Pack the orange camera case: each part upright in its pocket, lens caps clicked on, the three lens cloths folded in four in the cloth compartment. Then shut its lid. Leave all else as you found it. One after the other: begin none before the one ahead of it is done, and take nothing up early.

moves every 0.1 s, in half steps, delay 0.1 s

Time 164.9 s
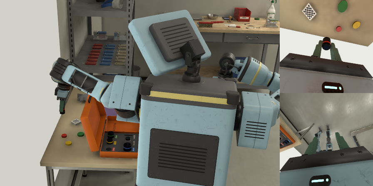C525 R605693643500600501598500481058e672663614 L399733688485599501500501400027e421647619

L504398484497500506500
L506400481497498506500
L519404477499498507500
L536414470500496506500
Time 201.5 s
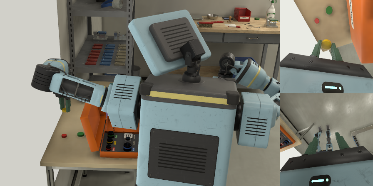C525 R605693643500600501598500481058e669672616 L413714657500600500581500442032e411641582

L551420512500514500500
L567430513499516499500
L577444514499518499500e497520527
L581456512500520500500e496530534
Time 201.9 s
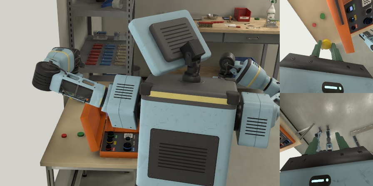C525 R605693643500600501598500481058e669672616 L425697659500600500575500434032e412639582

L581474506499520501500
L582486502499518501500
L579496499499516501500e502522540
L578502498499516501500e508490532
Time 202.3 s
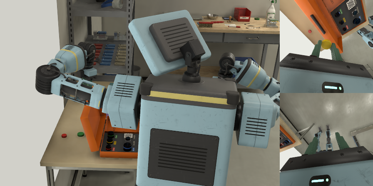C525 R605693643500600501598500481058e669672616 L443692661499600500565500424032e411646590

L576506497499518501500e518458530
L579508497499520501500
L579522494497522500500
L573542488499524499500
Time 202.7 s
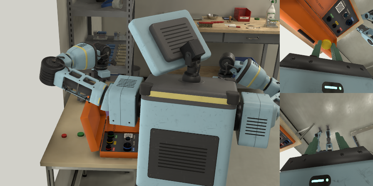C525 R605693643500600501598500481058e669672616 L459693660497600498554500416032e414639597

L556564483500524500500
L539582481500524500500
L525590479500524500500
L516592479500522500500
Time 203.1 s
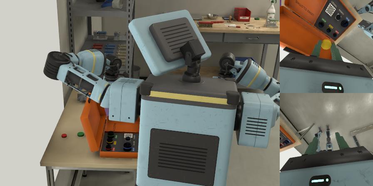C525 R605693643500600501598500481058e669672616 L470708656496600498538499408032e418636604

L511590483501518499500
L505586486501514499500
L498578490501508496500
L494572495
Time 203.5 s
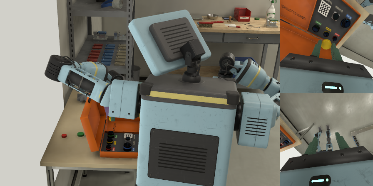C525 R605693643500600501598500481058e669672616 L472727652496600499527500404032e418641609

L490568496501500496500
L489566498501500496500
L490558499
L491548498501500499500
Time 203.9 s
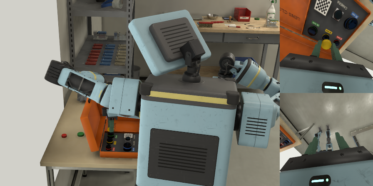C525 R605693643500600501598500481058e669672616 L470742651500600499526499404032e417647611

L493538499
L494530500
L499520501
L499512501
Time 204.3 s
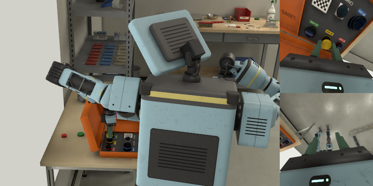C525 R605693643500600501598500481058e669672616 L468750651500600500526500404032e418649613

L499506501
hold
hold
hold
L501504499
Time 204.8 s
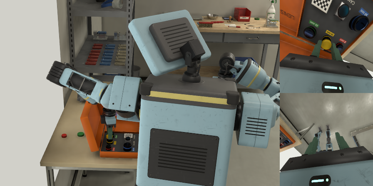C525 R605693643500600501598500481058e669672616 L468751651500600500526500404032e419650615

L501506499
L500508500
L500512500
L500512500
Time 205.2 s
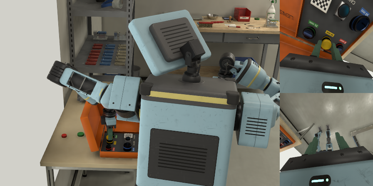C525 R605693643500600501598500481058e669672616 L468752651500600500526500404032e419650615

L500508500
L500506500
L500508500
L500508500
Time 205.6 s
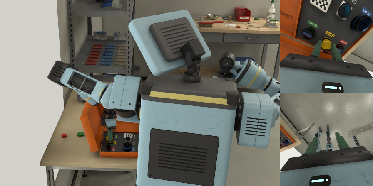C525 R605693643500600501598500481058e669672616 L468753651500600500527500404032e420650616

L500508500
hold
L500504500
hold
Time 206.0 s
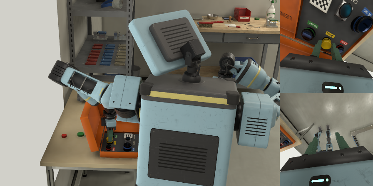C525 R605693643500600501598500481058e669672616 L469754651500600500526500404032e420650617

hold
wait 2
L501504499
L503504500
hold
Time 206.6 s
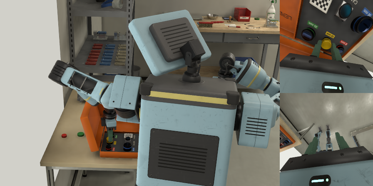C525 R605693643500600501598500481058e669672616 L469754651500600500526500404032e420650618

L501506499
L501508499
hold
L500508500
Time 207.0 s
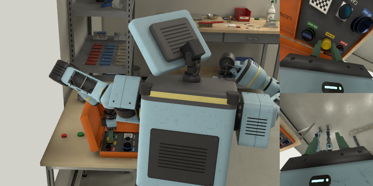C525 R605693643500600501598500481058e669672616 L469755651500600500526500404032e421650618

hold
hold
L501508499
L501510499
L500512500
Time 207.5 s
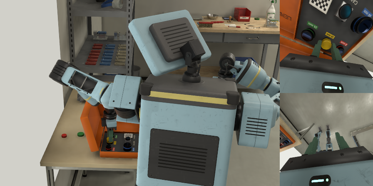C525 R605693643500600501598500481058e669672616 L469755651500600500526500404032e421650618

L500514500
hold
L500514500
hold
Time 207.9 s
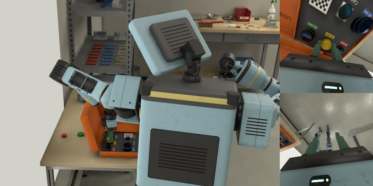C525 R605693643500600501598500481058e669672616 L469755651500600500526500404032e421650619

hold
hold
L499510499
L499508499
L499502499
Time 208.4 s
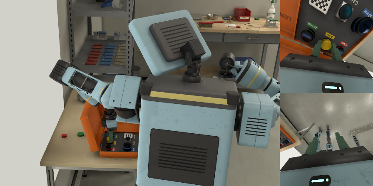C525 R605693643500600501598500481058e669672616 L469755651500600500526500404032e421650619

L499498499
L500496500
L500494500
hold
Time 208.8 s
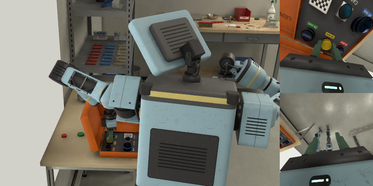C525 R605693643500600501598500481058e669672616 L469755651500600500526500404032e420650618

hold
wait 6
L500502500
L500504500
L500506500
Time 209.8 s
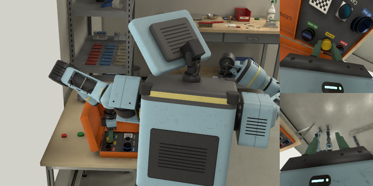C525 R605693643500600501598500481058e669672616 L469755651500600500526500404032e420650618

L500506500500502500510
hold
hold
hold
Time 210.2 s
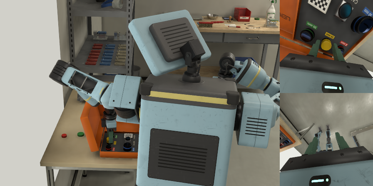C525 R605693643500600501598500481058e669672616 L469756651500600500526500403042e421650619

hold
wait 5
L500492500
L500482500
L500464500
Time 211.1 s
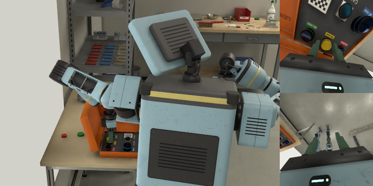C525 R605693643500600501598500481058e669672616 L469755651500600500526500403042e421650618

L501448501
L506428508500502503500
L510414512499506504500
L514406518499508504500
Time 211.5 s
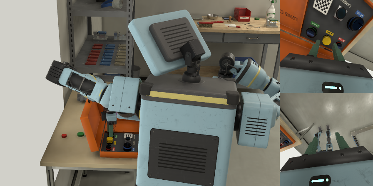C525 R605693643500600501598500481058e669672616 L469746652500600500525500403042e418647613

L512404522497508506500
L510406525497510506500
L507406528499510504500
L499406531499508504500e511466494
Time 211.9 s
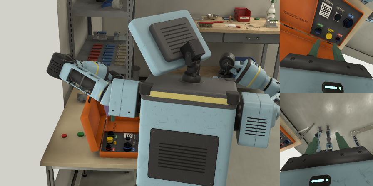C525 R605693643500600501598500481058e669672616 L472724657496600499519500402042e420638611

L490406534499508504500
L483412536497508503500
L475414539500508503500
L453432536500510503500
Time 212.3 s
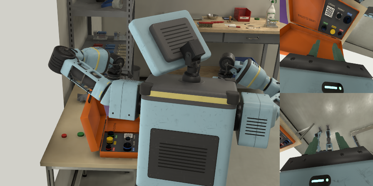C525 R605693643500600501598500481058e669672616 L470704664493600499512500401042e423631610

L431448531499510501500
L412472525499508501500
L405488521500506500500
L403498520500506500500
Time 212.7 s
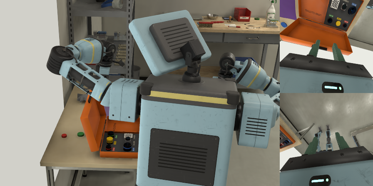C525 R605693643500600501598500481058e669672616 L456692671492600499505500400042e420632606

L403504517500506503500
L401512513500504503500
L403518511500504500500
L404528507e481558488
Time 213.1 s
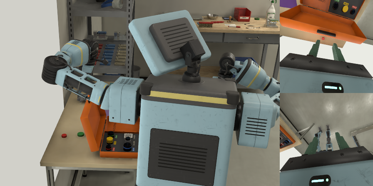C525 R605693643500600501598500481058e669672616 L435693674492600500501500400042e415641601

L407536504e483566489
L408542503e490554491
Re501498499 L412548501e494514489
L425562502e500494489
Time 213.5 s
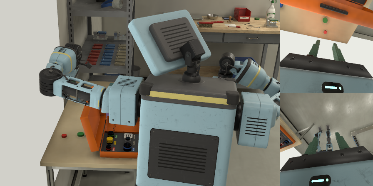C525 R605693643500600501598500481058e669672616 L415699675493600500500500400042e412653599

L441576500
L462588500
L480596501
L494600500
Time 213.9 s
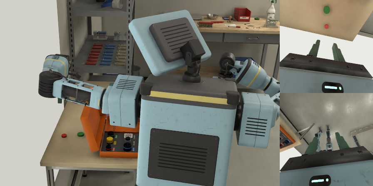C525 R605693643500600501598500481058e669672616 L403715675492600499500499400042e411655598

L500600500
L500600500
L500596500
L501584499
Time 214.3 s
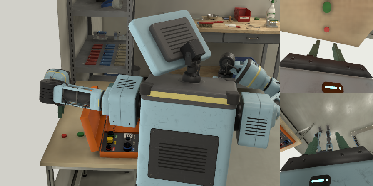C525 R605693643500600501598500481058e669672616 L402734674492600499500499400042e411665599

L503566500
L506550500
L506538500
L503526500
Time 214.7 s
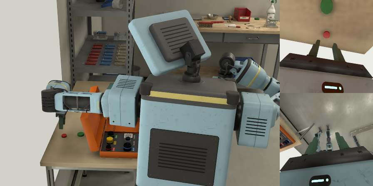C525 R605693643500600501598500481058e669672616 L403752674492600500500500400042e412675600

L503518500
L500510500
hold
hold
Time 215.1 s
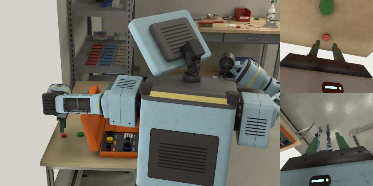C525 R605693643500600501598500481058e669672616 L403756674492600500500500400042e413678601

hold
L501504501
L504510501
L506518503
L506526503500500500497
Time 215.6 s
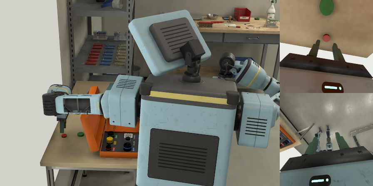C525 R605693643500600501598500481058e669672616 L403757674492600500500500400042e413679601

L506530503500500500497
L506530503
L503526503
L500520500
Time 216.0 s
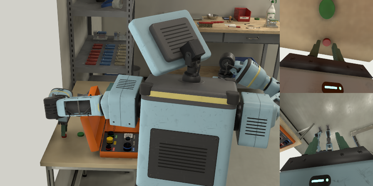C525 R605693643500600501598500481058e669672616 L405763675492600500500500400039e414684602

L500512500
hold
hold
hold
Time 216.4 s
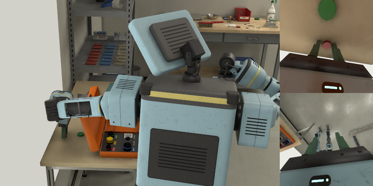C525 R605693643500600501598500481058e669672616 L405766675492600500500500400039e415686602

hold
L497502497500500500497
L496502496500500500492
L497500497500500500492
L500500500500500500492
hold
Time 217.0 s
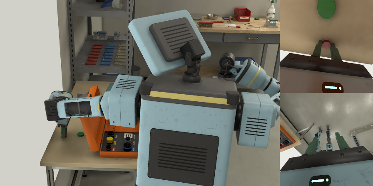C525 R605693643500600501598500481058e669672616 L404766674492600500500500400028e415686602

L500500500500500500492
L500498500500500500492
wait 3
L499494501
L497484500
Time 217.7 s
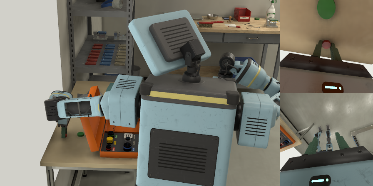C525 R605693643500600501598500481058e669672616 L404766674492600500500500400028e415686602

L494466500
L493450499
L493434499
L493424499
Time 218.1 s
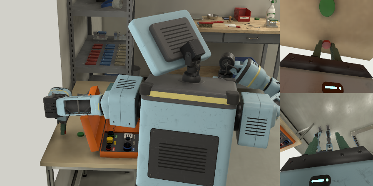C525 R605693643500600501598500481058e669672616 L403759675492600500500500400028e413681601

L493412502
L496406502500500497500
L499404501
L500402500
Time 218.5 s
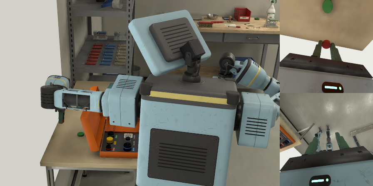C525 R605693643500600501598500481058e669672616 L402741675492600500500500400028e411668600

L500402500
L501404499
L511404497499498501500
L522408493
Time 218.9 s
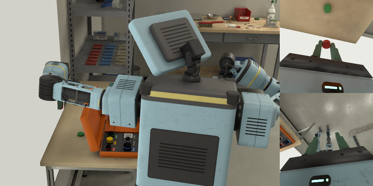C525 R605693643500600501598500481058e669672616 L402720675493600500500500400028e411658598

L542420490500496500500
L560432487500496500500
L574444484500494500500
L583456481500494500500
